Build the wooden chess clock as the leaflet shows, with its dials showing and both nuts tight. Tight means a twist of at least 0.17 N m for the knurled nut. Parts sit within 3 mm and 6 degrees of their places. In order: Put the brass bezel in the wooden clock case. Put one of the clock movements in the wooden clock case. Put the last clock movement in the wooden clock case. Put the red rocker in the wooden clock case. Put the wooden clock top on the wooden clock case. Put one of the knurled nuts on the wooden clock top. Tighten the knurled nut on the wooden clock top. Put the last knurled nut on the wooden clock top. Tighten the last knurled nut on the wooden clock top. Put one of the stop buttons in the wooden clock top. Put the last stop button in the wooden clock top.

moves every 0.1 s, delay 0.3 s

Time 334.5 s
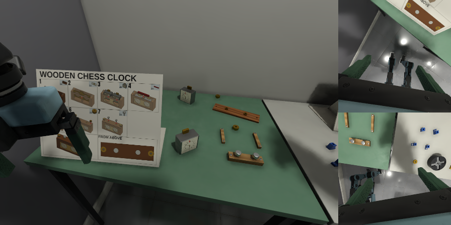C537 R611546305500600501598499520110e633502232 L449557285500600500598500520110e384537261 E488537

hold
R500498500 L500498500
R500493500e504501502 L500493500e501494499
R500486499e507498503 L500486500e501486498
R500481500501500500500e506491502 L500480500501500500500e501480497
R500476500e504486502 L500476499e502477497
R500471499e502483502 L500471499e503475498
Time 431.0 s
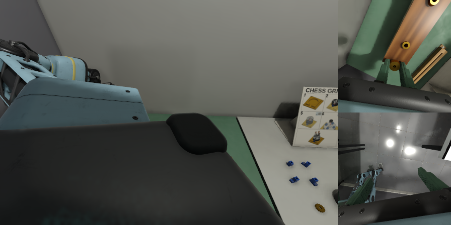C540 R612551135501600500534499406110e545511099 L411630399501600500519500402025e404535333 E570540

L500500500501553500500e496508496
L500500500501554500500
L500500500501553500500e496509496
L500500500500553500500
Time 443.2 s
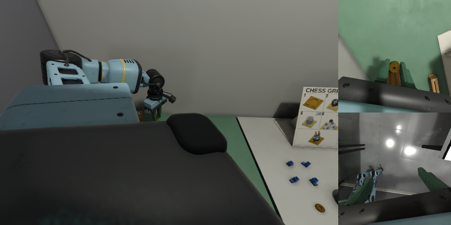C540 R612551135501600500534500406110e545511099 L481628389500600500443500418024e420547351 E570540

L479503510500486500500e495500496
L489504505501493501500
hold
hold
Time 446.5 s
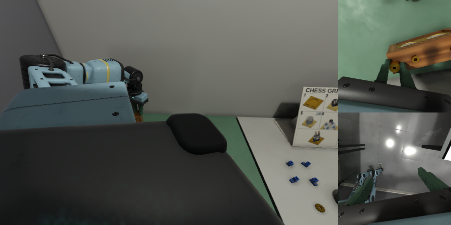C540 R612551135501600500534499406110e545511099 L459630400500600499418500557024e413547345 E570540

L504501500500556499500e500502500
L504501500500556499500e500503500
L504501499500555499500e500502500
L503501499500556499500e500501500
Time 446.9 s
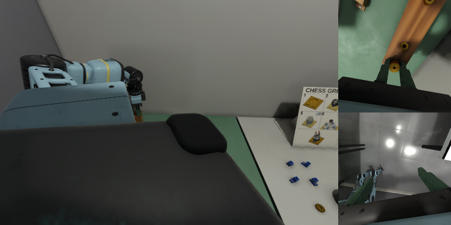C540 R612551135501600500534499406110e545511099 L459630400499600500488500599024e413548345 E570540

L503501499499556499500
L503501499499556499500e501501501
L503501499500556499500
L503501499500556499500e500502500
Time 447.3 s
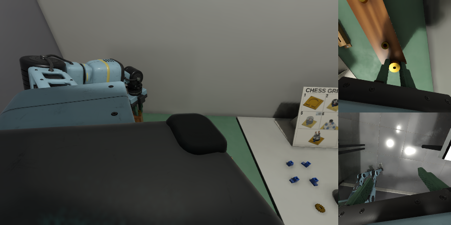C540 R612551135501600500534499406110e545511099 L459630400500600500565500576024e413548344 E570540

L502501499500556500500
L502501499499552500500e500501500
L502501499499533499500
hold
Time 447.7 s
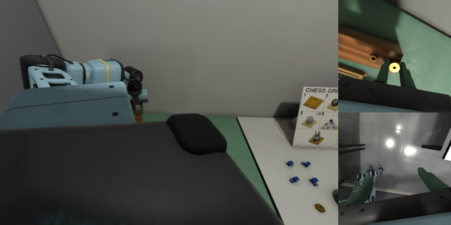C540 R612551135501600500534499406110e545511099 L459630400500600500600500502024e413548345 E570540

L502501499500502500500
hold
hold
L500500500500500500500
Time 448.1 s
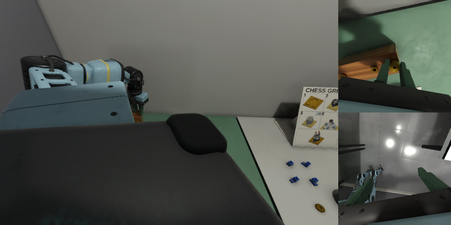C540 R612551135501600500534499406110e545511099 L459630400500600500589500455024e413548345 E570540

hold
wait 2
L501500499500475499514
L502501499500451499509e500500500
L501501499500443500500
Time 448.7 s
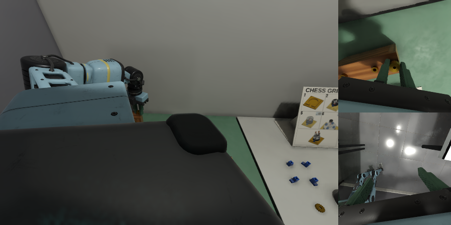C540 R612551135501600500534499406110e545511099 L459630400500600500589500454024e413548345 E570540

L500500500499443500500e500501500
L500499500499442500500
L500499500500442500500e500501500
L500500500500442501500
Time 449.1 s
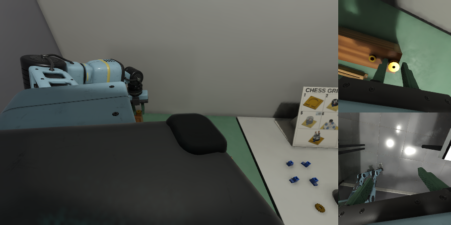C540 R612551135501600500534499406110e545511099 L459631400500600500598500520033e413548345 E570540

L500500500500442500500e500501500
L500499500500442500500
L500500500500442500500e499501499
L500500500500443500500
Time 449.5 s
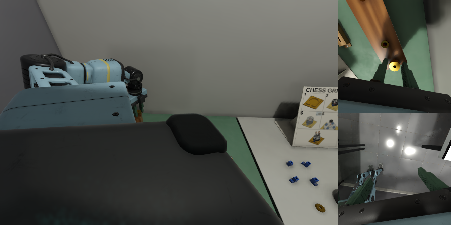C540 R612551135501600500534499406110e545511099 L459630400500600499549501587033e413547345 E570540

L500500500500442501500e500500500
L500499500500443501500
L500499500500442500500e500501500
L500500500500442500500
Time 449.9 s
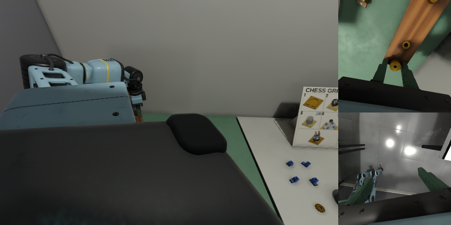C540 R612551135501600500534499406110e545511099 L459630400501600500465501594033e413547345 E570540

L500500500500442500500e500500500
L500500500500443500500
L500500500500442500500e500500500
L500499500500442500500
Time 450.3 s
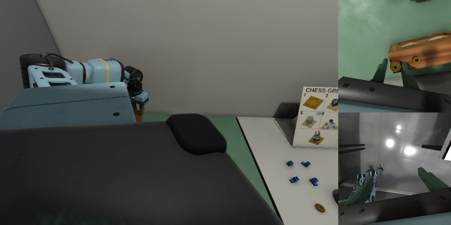C540 R612551135501600500534499406110e545511099 L459630400500600500406500533033e413547345 E570540

L500499500500443500500e500501500
L500500500499442500500
L500500500499442500500e500501500
L500500500500442501500
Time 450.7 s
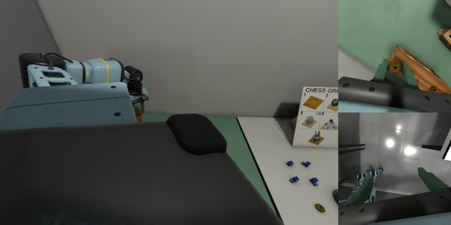C540 R612551135501600500534499406110e545511099 L459630400501600500414500450033e413547345 E570540

L500500500500442501500e500500500
L500499500500442500500
L500499500500446500500e499500499
L500500499500466500500
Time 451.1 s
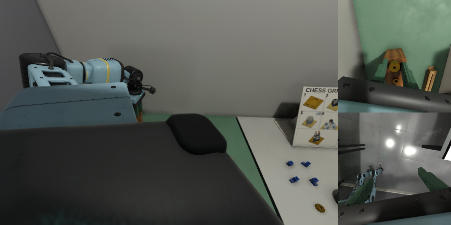C540 R612551135501600500534499406110e545511099 L459630400500600500482500402033e413546345 E570540

hold
L500500500500498500500
hold
hold
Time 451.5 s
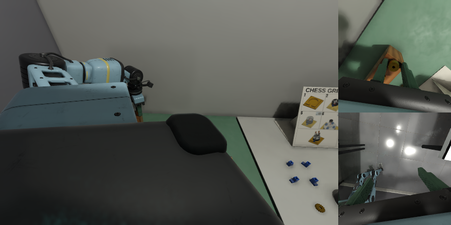C540 R612551135501600500534499406110e545511099 L459630400500600500543500410033e413547345 E570540

L500500500500525500484
L500500500500549500500e500501500
L500500500500557500500
L500500500500558500500e500502500
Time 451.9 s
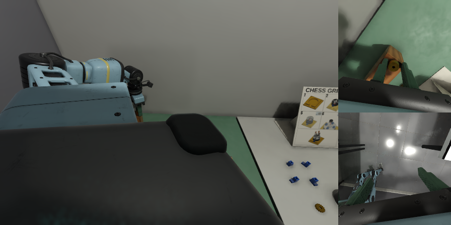C540 R612551135501600500534499406110e545511099 L459630400500600500540500408033e413546345 E570540

L500500500500558500500
L500500501500557500500e499502499
L500500501500559500500
L500500501500559499500e499502499
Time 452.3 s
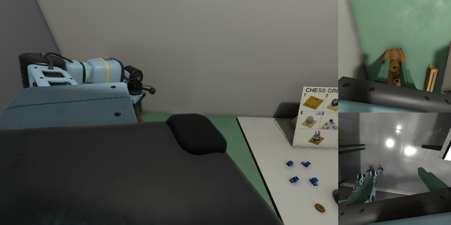C540 R612551135501600500534499406110e544511099 L459629400500600500458500409024e413546345 E570540

L501500501500558499500
L501500501501557499500e500501500
L501500501501558499500
L502501501501558499500e500502501
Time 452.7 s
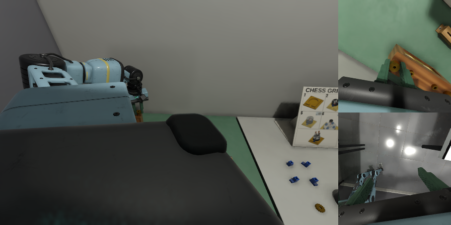C540 R612551135501600500534499406110e545511099 L459629400500600499403500474024e413547345 E570540

L502500501500558500500
L502500501500559499500e500502500
L503500501500558499500
L503500501500557499500e500502500
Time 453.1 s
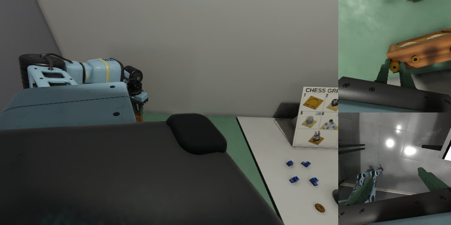C540 R612551135501600500534500406110e545511099 L459630400500600499418500557024e413547345 E570540

L503500500500558499500
L503500500500558499500e499502499
L503500500500559499500
L503500500500559499500e500502500
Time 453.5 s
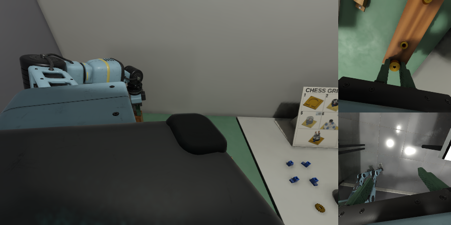C540 R612551135501600500534499406110e545511099 L459630400500600499490501599024e413548345 E570540

L503500499500558499500
L502500499500558499500e500502500
L502500499499559499500
L502500499499558499500e500502500
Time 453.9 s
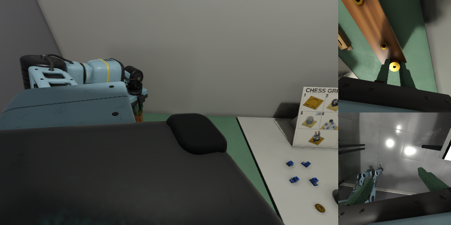C540 R612551135501600500534499406110e545511099 L459630400499600500570500572024e413548345 E570540

L502500499500558499500
L502500499500554499500e500502500
L502500499500534500500
hold
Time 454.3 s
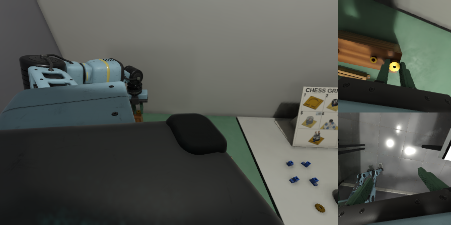C540 R612551135501600500534499406110e545511099 L459630400500600500600500493024e413548345 E570540

hold
hold
L501500499499476500514
L501500499500452500509e500501500
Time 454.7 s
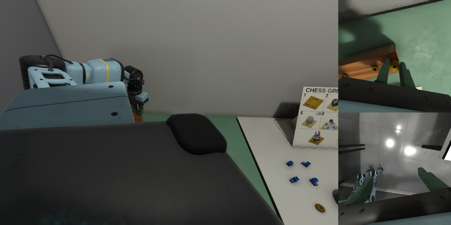C540 R612551135501600500534499406110e545511099 L459630400500600500589500454024e413548344 E570540

L501500499500442500500
L500500500500441500500e499501499
L500500500500442500500
L500500500500442500500e500500500
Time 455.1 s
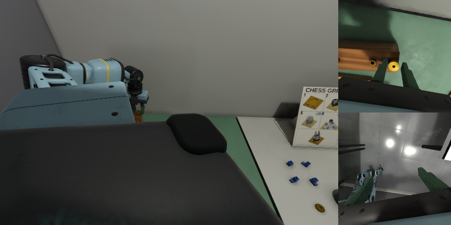C540 R612551135501600500534499406110e544511099 L459630400500600500600500497033e413548345 E570540

L500501500500443500500
L500500500500443500500e499501499
L500500500500442500500
L500500500500442500500e500500500
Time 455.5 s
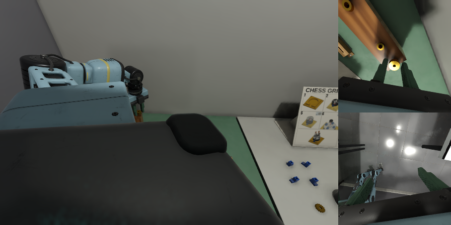C540 R612551135501600500534499406110e545511099 L459630400500600499566500575033e413548345 E570540

L500500500500442500500
L500500500500442500500e500500500
L500500500500442500500
L500500500500442500500e500501500
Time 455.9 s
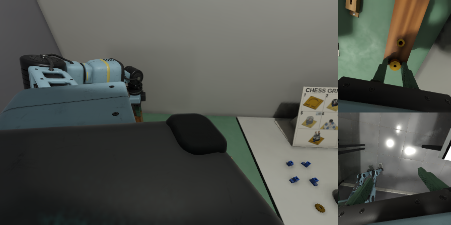C540 R612551135501600500534499406110e545511099 L459630400500600499486501599033e413547345 E570540

L500500500500442501500
L500500500500442501500e500501500
L500500500500442500500
L500500500500442500500e499500499
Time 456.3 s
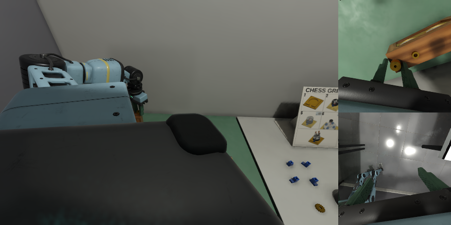C540 R612551135501600500534499406110e544511099 L459630400500600500416501554033e413547345 E570540

L500500500500441500500
L500500500500442500500e500500500
L500500500500443500500
L500500500499442500500e500501500
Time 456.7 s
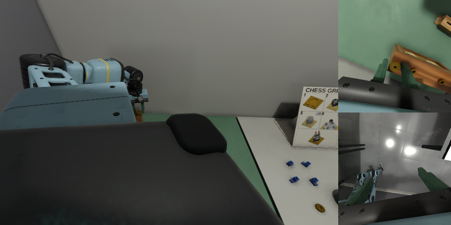C540 R612551135501600500534499406110e545511099 L459630400500600500405500470033e413547345 E570540

L500500500499442500500
L500500500500442500500e500500500
L500500500500443501500
L500500500500446500500e500500500
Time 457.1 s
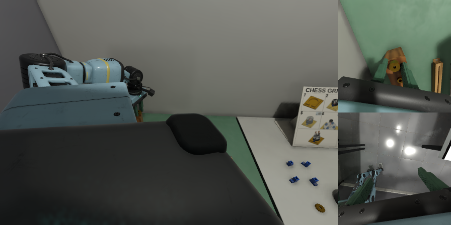C540 R612551135501600500534499406110e545511099 L459630400501600499462500408033e413547345 E570540

L500500500500465500500
hold
hold
hold
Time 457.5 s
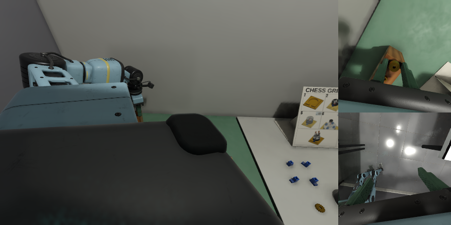C540 R612551135501600500534499406110e544511099 L459630400500600500540500408033e413546345 E570540

L500500500500524500485
L500500500500548500500e500502500
L500500500500557500500
L500500500500557500500e499502499
